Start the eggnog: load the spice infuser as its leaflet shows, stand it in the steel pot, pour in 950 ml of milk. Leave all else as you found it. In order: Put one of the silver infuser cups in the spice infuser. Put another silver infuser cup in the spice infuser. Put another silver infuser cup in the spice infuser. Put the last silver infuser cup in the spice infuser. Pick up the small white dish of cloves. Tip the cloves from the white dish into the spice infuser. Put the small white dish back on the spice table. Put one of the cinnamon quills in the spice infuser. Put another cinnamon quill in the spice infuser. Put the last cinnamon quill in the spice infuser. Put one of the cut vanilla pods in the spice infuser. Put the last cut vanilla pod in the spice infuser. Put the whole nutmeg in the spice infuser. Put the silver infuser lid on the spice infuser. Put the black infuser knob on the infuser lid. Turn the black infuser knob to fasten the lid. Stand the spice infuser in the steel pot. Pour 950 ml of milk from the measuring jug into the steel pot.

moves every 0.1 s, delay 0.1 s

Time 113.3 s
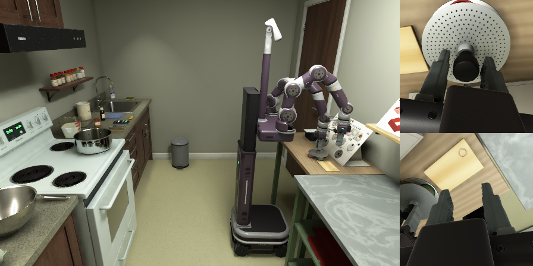C520 R721652610500600501457500410040e675543623 L717682660500600500523500597042e690566685

L499499501500449499500
L499499501500448499500
L499499501500448500500
L499500501500449500500
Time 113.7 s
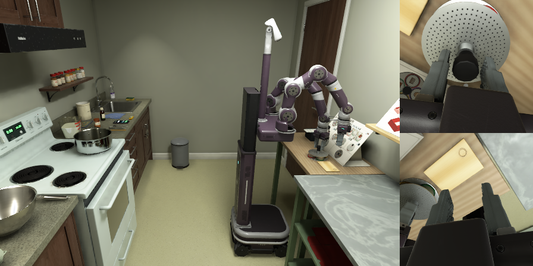C520 R721652610500600501457500410040e675543623 L717682660500600500446501584042e689566686

L499500501500449500500
L499499501500448500500
L499499501500449500500
L499499501500449500500
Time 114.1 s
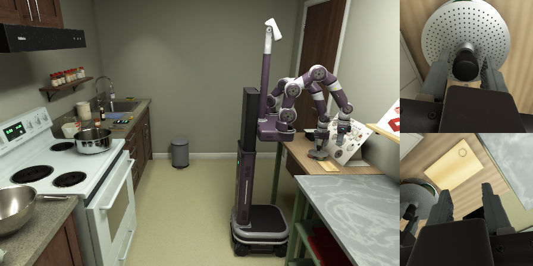C520 R721652610500600501457500410040e675543623 L717682660500600500402500520042e689566686

L499499501500448500500
L499499501500448500500
L499500501500449500500
L499500501500449500500
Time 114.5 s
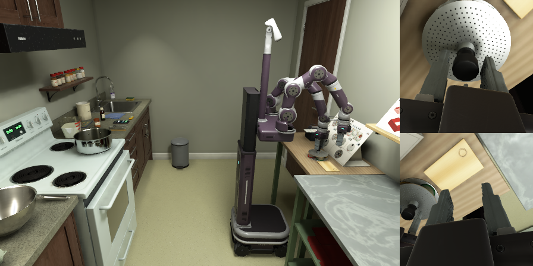C520 R721652610500600501457500410040e675543623 L717682660500600500417500444042e689566686

L499499501500448500500
L500499501500448500500
L500499501500448499500
L499499501500448499500
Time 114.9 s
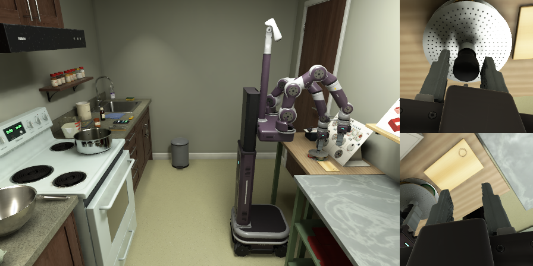C520 R721652610500600501457500410040e675543623 L717682660500600500483500401042e690566686

L498499501500449500500
L499499501500449500500
L500499501500448500500
L499499501500448499500
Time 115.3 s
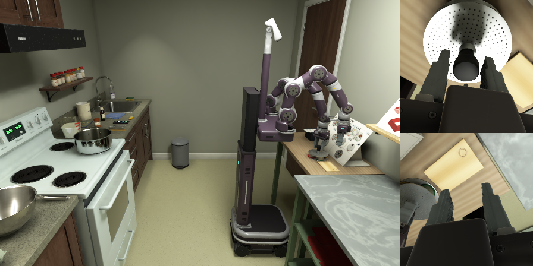C520 R721652610500600501457500410040e675543623 L717682660500600500559500419042e690566686

L499499500500449499500
L499499500499449499500
L499500501499449500500
L499500501500448500500
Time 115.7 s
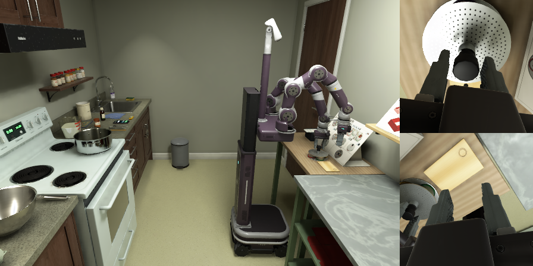C520 R721652610500600501457500410040e675543623 L717682660500600500599500486042e689566686

L499499501500450500500
L499499501500463499500
L499499501500477499500
L499499501500489500500
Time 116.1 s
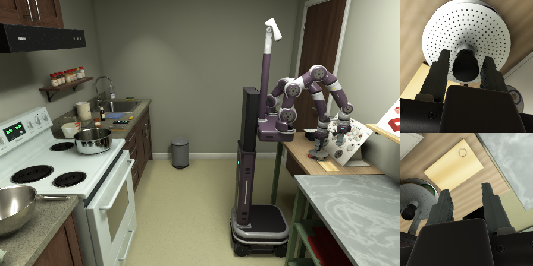C520 R721652610500600501457500410040e675543623 L717682660500600500587500549042e689566686

hold
hold
L499499501500500500480
hold
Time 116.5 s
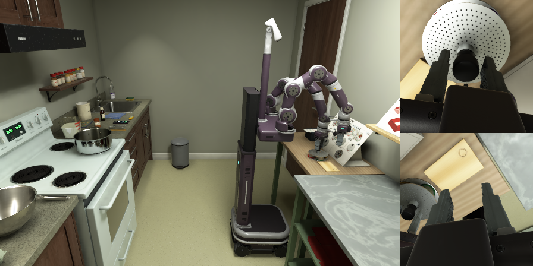C520 R721652610500600501457500410040e675543623 L717682660500600500584500554038e690566686

hold
hold
L499499501500502500500
L499501501500508500490
L499502501500517500500
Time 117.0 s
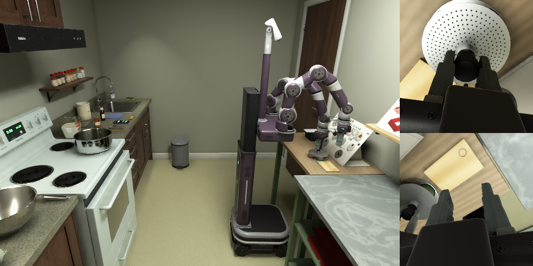C520 R721652610500600501457500410040e675543623 L717682660500600500584500554030e690566686

L499502501500532500500
L499502501500545500500
L499502501500550500500
L499502501500551500500
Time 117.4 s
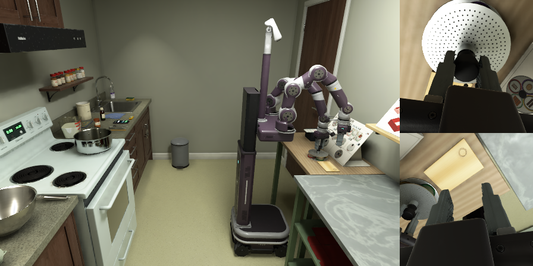C520 R721652610500600500457500410040e675543623 L717682660500600500599500511030e690566686

L499502501500551500500
L499502501500551500500
L499502501500552501500
L499502501500551501500
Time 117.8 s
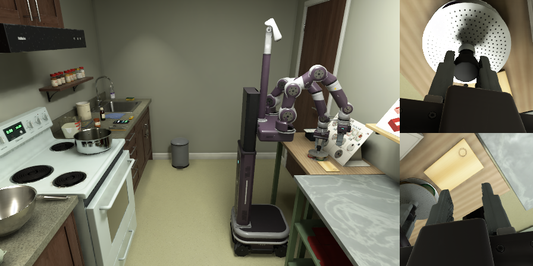C520 R721652610500600501457500410040e675543623 L717682660501600500578500438030e689566686

L499502501500551500500
L498502501500547500500
L498502501500529500500
L498502501500511500500
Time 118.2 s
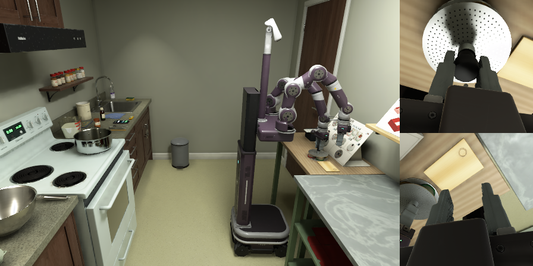C520 R721652610500600501457500410040e675543623 L717682660501600500514500401030e690566686

hold
hold
L498502501500522500500
L498502501500543501500
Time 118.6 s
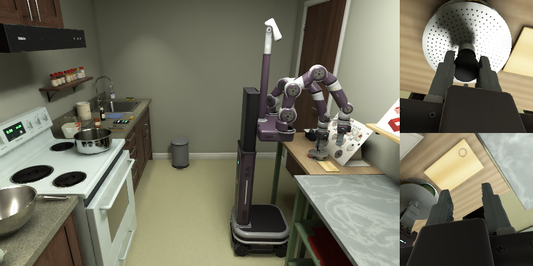C520 R721652610500600500457500410040e675543623 L717682660501600500505500400030e690566686

L498501501500550501500
L499501501500551500500
L499501501500551500500
L499501501500551500500
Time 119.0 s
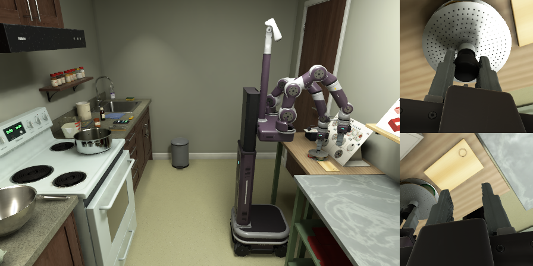C520 R721652610500600501457500410040e675543623 L717682660500600500438500421030e690566686

L499501501500551500500
L499501501500551500500
L499501501500551500500
L499501502500551500500
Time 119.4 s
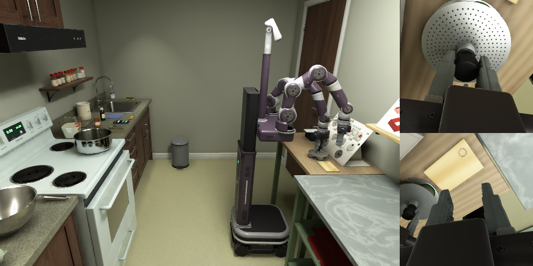C520 R721652610500600501457500410040e675543623 L717682660500600500401500488030e690566685

L499501502500551500500
L499501501500551500500
L499501501500551500500
L499501501500551500500
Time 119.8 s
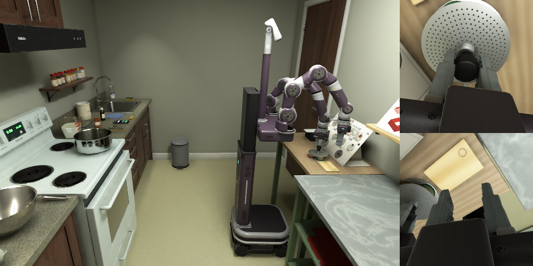C520 R721652610500600501457500410040e675543623 L717682660500600500421500561030e690566686

L499501501500551500500
L499501501500551500500
L499501501500550500500
L499501501500548500500
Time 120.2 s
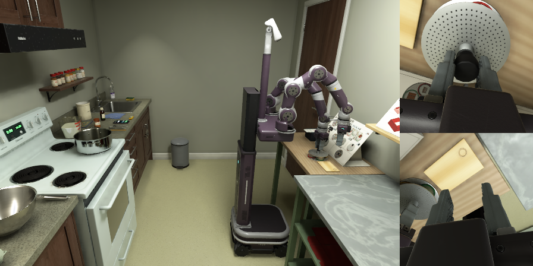C520 R721652610500600501457500410040e675543623 L717682660500600500487500599030e690566686

L499500501500538500500
L499499501500525500512
L499499501501512500500
hold
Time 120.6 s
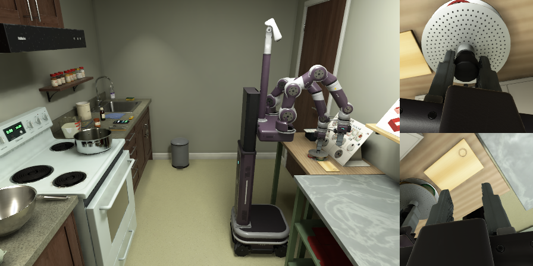C520 R721652610500600501457500410040e675543623 L717682660500600500543500590038e690566686

hold
L499499501499497500500
L499499501499478500500
L499499501500458500500
